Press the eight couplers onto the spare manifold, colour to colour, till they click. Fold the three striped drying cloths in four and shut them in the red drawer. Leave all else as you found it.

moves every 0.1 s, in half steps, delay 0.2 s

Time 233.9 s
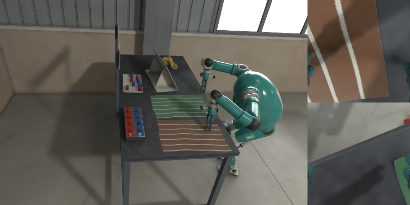C534 R631753695500600500480500402126t500425646i512574647m488574647e646726761 L621759581499600499520501598126t500575645i512426647m488426647e682730550

hold
R500496500 L500496500
R500488500e501492498 L500488500e500492500
R500476500e504480498 L500476500e500482500
R501466498e505466497 L500466500e500470500
R501458498e507458498 L500458500e502460501
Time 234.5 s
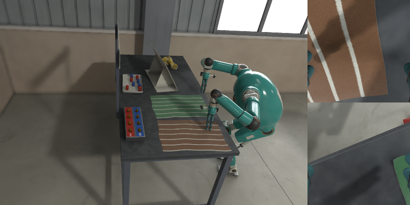C534 R631750695500600500480500402126t500425646i512574647m488574647e647724761 L621756581499600500520501598126t500575645i512426647m488426647e682728550

R500450500502500501500e507452498 L500450500e502454501
R500450500e507456498 L500452500500500503500e502458501
R502458501e507462498 L500458500e502462501
R500464500e506466499 L500464500e501462498
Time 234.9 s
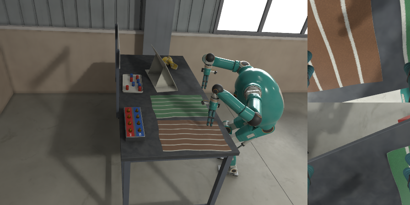C534 R631740695499600501480500402126t500425646i512574647m488574647e648714760 L621746581498600499519501598126t500575645i512426647m488426647e682719550

R500464500e506464499 L500464500e501458498
R500464500499500502500e508464499 L500464500e503458500
R500458500e508460499 L502460501e504452501
R500458500e510458498 L502458501e506450499
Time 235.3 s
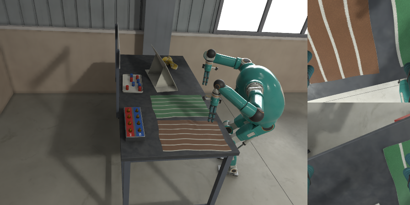C534 R631732695499600500480500402126t500425646i512574647m488574647e649706760 L621737581498600500519501598126t500575645i512426647m488426647e683710550

R500458500e510456498 L500456500e507446501
R500458500e511456496 L500458500e507448501
R503458500e513456497 L500460500e510444501
R501454498502500501500e515450497 L500456500502500501500e513438500
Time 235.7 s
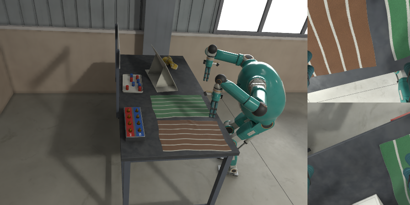C534 R631722695498600500480500402126t500425646i512574647m488574647e652696759 L621728581498600500520501598126t500575645i512426647m488426647e684699550

R500456500e517450496 L502454501e514432502
R500456500e518450497 L502456501e516426500
R501460498e520452498 L500460503e517416504
R501464498e521458497 L499464504500502500500e520408507
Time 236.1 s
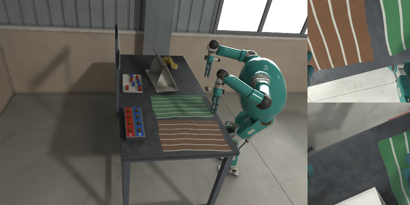C534 R631712695498600501480500402126t500425646i512574647m488574647e655685758 L621718581498600500520500598126t500575645i512426647m488426647e687684550

R500466500e524460496 L503454500501500506500e520432501
R500466500e528458495 L509426495503498513500e531448494
R500472500498500499500e532462493 L515418494503498515500e542438493
R499484502e533470491 L515432494503500513500e560382509
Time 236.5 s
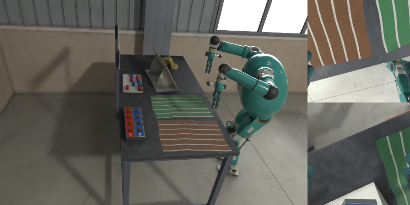C534 R631704695498600501480500402126t500425646i512574647m488574647e660676757 L622707581493600501519501598126t500575645i512426647m488426647e692668551

R497498500500500497500e521490494 L510462498502500507500e545410512
R497508500500500497500e505506494 L503488500e515474504
R497510500 Le496508499
L492494501500500503500e496506499
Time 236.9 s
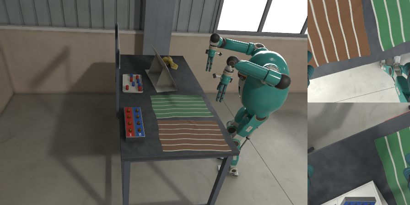C534 R631704695500600500480500402126t500425646i512574647m488574647e665673755 L625698580488599502519501598126t500575645i512426647m488426647e700652552

Le501502498
Le500500500
E474500
hold
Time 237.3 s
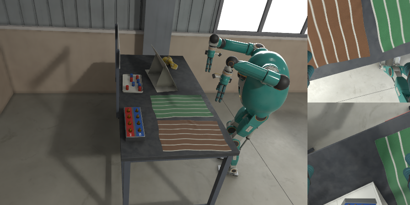C534 R631703695500600500480500402126t500425646i512574647m488574647e664673755 L624697580487599502519501598126t500575645i512426647m488426647e700653552

hold
R500496500
hold
hold
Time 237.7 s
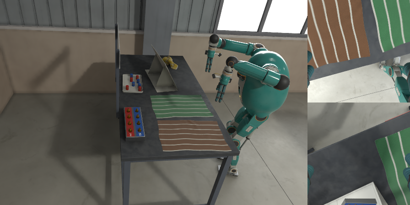C534 R631703695500600500480500402126t500425646i512574647m488574647e664673755 L624697580487599502519501598126t500575645i512426647m488426647e700653551

E493498
E473493
E442485
E408476
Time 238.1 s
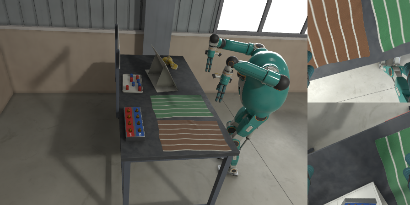C534 R630703695500600500480500402126t500425646i512574647m488574647e664673755 L624697580487599502519501598126t500575645i512426647m488426647e700653551

E381469
E365464
E365464
E378468
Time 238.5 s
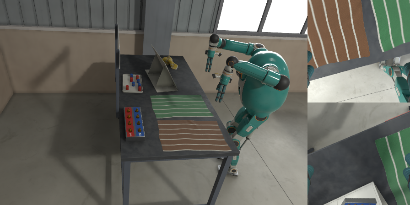C534 R631703695500600500480500402126t500425646i512574647m488574647e664673755 L624697580487599502519501598126t500575645i512426647m488426647e700653551

E405475
E441485
hold
hold
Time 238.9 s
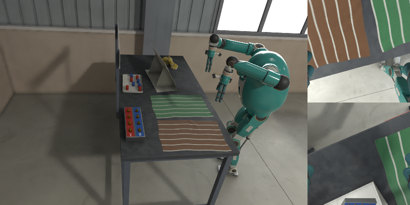C534 R631703695500600500480500402126t500425646i512574647m488574647e664673755 L624697580487599502519501598126t500575645i512426647m488426647e700653551

hold
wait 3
E499500
E484500
E455500
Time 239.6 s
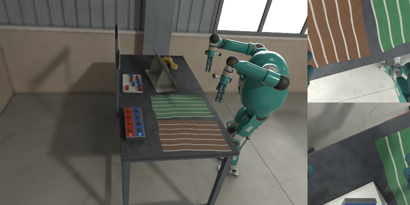C534 R631703695500600500480500402126t500425646i512574647m488574647e664673755 L624697580487599502519501598126t500575645i512426647m488426647e700653551

E422500
E398500
E390500
E403500
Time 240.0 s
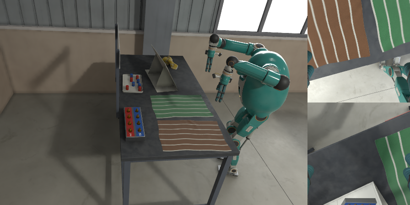C534 R631703695500600500480500402126t500425646i512574647m488574647e664673755 L624697580487599502519501598126t500575645i512426647m488426647e700653551

E433500
hold
hold
hold
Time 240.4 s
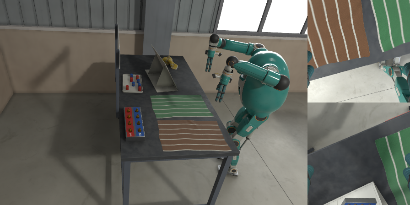C534 R631703695500600500480500402126t500425646i512574647m488574647e664673755 L624697580487599502519501598126t500575645i512426647m488426647e700653551

hold
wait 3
E509499
E529499
E557498
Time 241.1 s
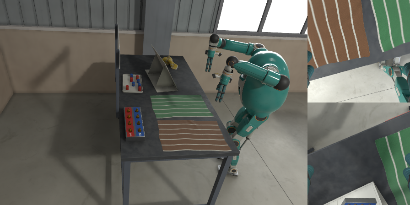C534 R631703695499600500480500402126t500425646i512574647m488574647e664673755 L624697580487599502519501598126t500575645i512426647m488426647e700653551

E588497
E616496
E638495
E653495
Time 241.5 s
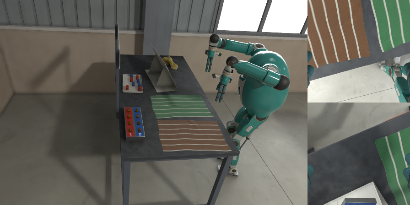C534 R631703695499600500480500402126t500425646i512574647m488574647e664673755 L624697580487599502519501598126t500575645i512426647m488426647e700653551

E661495
E661495
E651495
E633495
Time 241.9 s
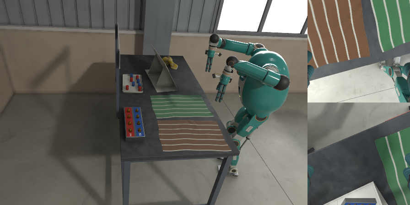C534 R631703695499600500480500402126t500425646i512574647m488574647e664673755 L624697580487599502519501598126t500575645i512426647m488426647e700653551

E609496
E579497
E547499
hold
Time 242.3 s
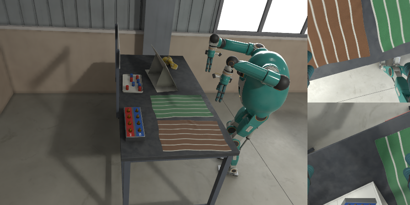C534 R631703695499600500480500402126t500425646i512574647m488574647e664673755 L624697580487599502519501598126t500575645i512426647m488426647e700653551

hold
hold
hold
hold
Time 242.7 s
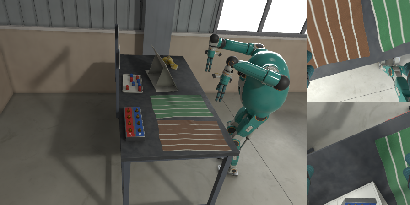C534 R631703695499600500480500402126t500425646i512574647m488574647e664673755 L624697580487599502519501598126t500575645i512426647m488426647e700653551

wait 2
B500501500
B499502499
B497504499
B496506498
B496508497
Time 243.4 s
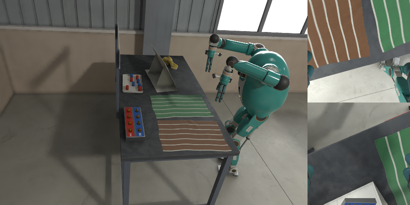C534 R631703695500600500479500402126t500425646i512574647m488574647e665673755 L624697580487599502519501598126t500575645i512426647m488426647e700653551

B495510497
B494511497
B493513496
B492514495
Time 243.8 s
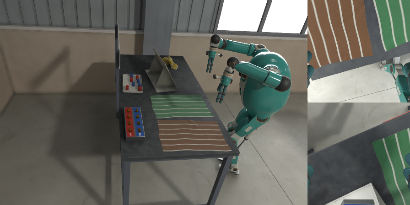C534 R632703691500600500479500402126t500425646i512574647m488574647e667673751 L624697576487599502520501598126t500575645i512426647m488426647e700653546

B491516495
B490518495
B490520494
B489521493
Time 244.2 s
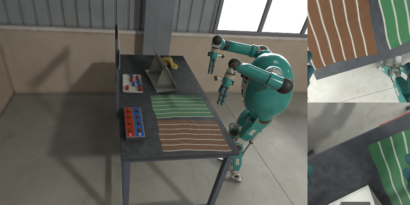C534 R635703685499600500477500403126t500425646i512574647m488574647e670673744 L625697570487599502522501598126t500575645i512426647m488426647e700653540

B488522493
B487523493
B486525492
B485527491
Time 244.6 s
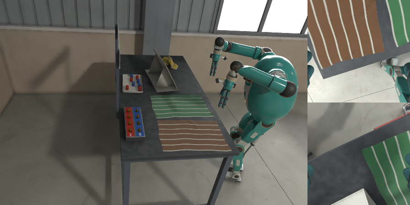C534 R638703677500600500475500403126t500425646i512574647m488574647e675673736 L626697562487599502524501597126t500575645i512426647m488426647e701653530

B485528491
B484529491
B484530491
B483532490
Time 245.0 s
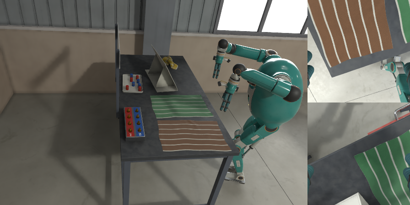C534 R642703667500600500473500404126t500425646i512574647m488574647e680673724 L627697552487599503526501596126t500575645i512426647m488426647e701653518

B482533490
B482534489
B482535489
B481536489
